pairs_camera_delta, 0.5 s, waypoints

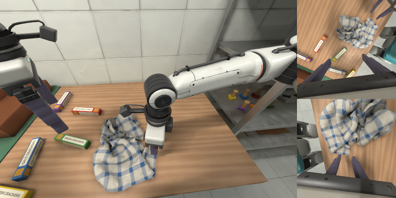R 24 173 417, 0 73 68, 15 -67 72, 45. L -273 40 324, 0 73 68, 66 51 -55, 128. Base. Head -6 43. Camera 500, 0 -73 -68

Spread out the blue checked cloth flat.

R: position x=-5 y=+55 z=+53 rotation rx=-0.1 ry=-1.6 rz=-1.2 | L: position x=+0 y=+0 z=+0 | base forward=+0 left=+0 turn_left=+0.0
